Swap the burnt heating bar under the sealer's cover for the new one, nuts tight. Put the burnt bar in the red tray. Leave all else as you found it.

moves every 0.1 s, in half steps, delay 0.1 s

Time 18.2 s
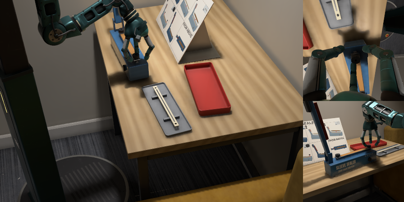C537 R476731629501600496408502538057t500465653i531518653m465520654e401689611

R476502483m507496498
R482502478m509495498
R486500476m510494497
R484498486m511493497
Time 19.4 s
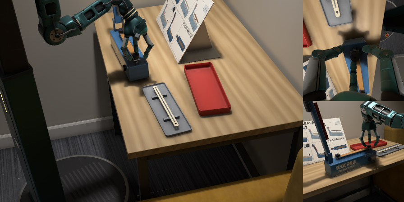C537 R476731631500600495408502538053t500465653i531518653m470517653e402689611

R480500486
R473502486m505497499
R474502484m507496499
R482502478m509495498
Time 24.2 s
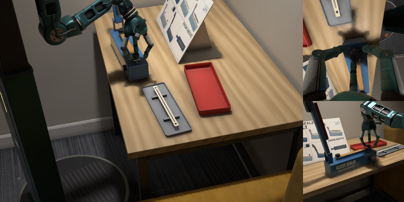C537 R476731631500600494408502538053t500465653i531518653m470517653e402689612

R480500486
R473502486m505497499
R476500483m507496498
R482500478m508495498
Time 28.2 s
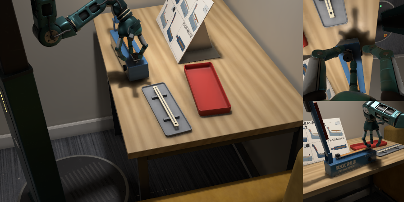C537 R471731631501600495408503538051t500465653i531518653m473516651e399689609

R514500502
hold
hold
hold
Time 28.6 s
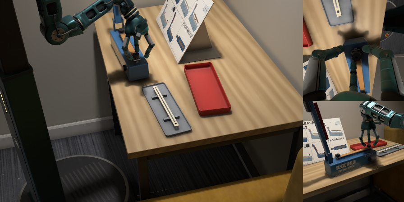C537 R476731632500600495408502538054t500465653i531518653m470518652e403690612

hold
R501502488
R499502476
R491502478
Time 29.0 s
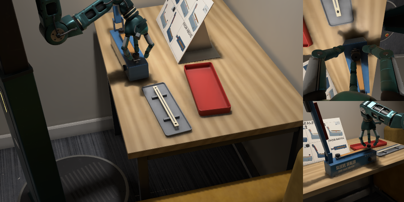C537 R476731632500600495408502538054t500465653i531518653m470518652e403689612

R481500485
R475502486m505497499
R476502483m507496499
R482502478m508495499
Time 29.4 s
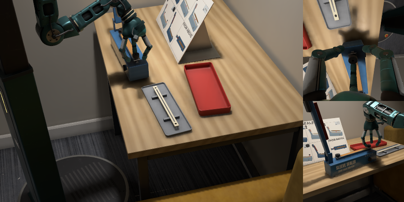C537 R474731629501600495408502538058t500465653i531518653m464521653e399689610

R487500478m510494498
R485498487m511494498
R483498502m512493498
R494496523m508495498
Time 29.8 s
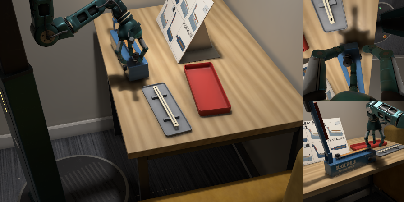C537 R470731626500600495407502538055t500465653i531518653m468519653e395689608

R508496539m499501500
R533500535m495503501
R547504519
R538504495
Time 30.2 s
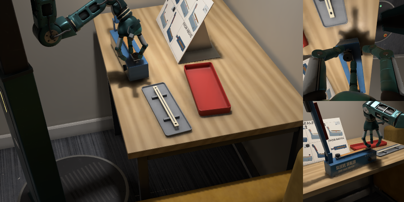C537 R471730631501600495408503538051t500465653i531518653m473516652e399689609

R514502480
R492500479
R480500486
R473502486m505497499
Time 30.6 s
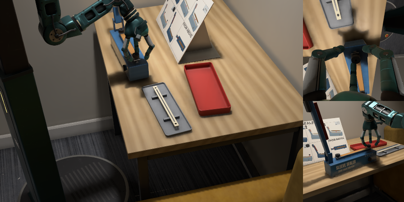C537 R476731630501600495408502538057t500465653i531518653m465520653e401689611

R476500483
R482500478m508495498
R486500476m509495498
R484500486m511494498
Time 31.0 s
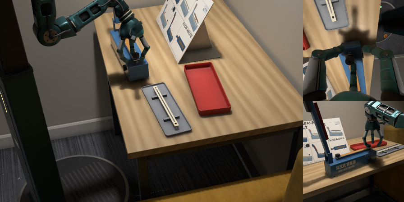C537 R471731627500600495408502538058t500465653i531518653m464521653e397689609

R482498500m512493498
R492496524m509495498
R509496540m499500500
R534500537m496503501
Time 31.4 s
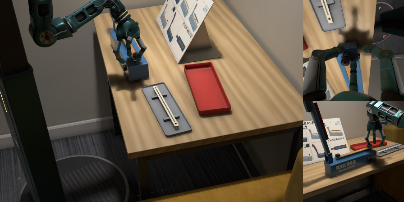C537 R469730627501600495408503538050t500465653i531518653m474515651e395689608

R548502521
R538504495
R514502478m498501500
R491500478
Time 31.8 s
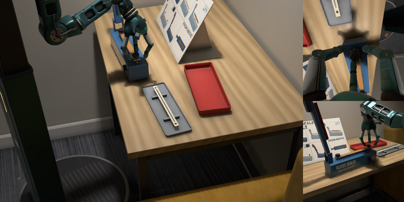C537 R476731632500600494408502538053t500465653i531518653m471517652e403689612

R480500486
R473502486m505497499
R476502483m507496499
R483500479m508495499
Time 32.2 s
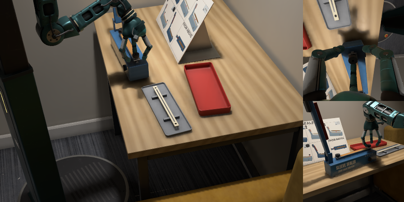C537 R473731629500600495408502538058t500465653i531518653m464521653e399689610

R489500477m509495499
R488498488m509495499
R484498503
R493496526m503498499
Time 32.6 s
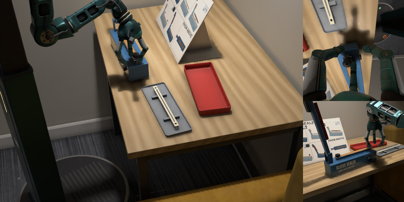C537 R470731625500600495407502538053t500465653i531518653m471517653e395689608

R509496540m498501500
R531500536m496502500
R547504519
R538504495
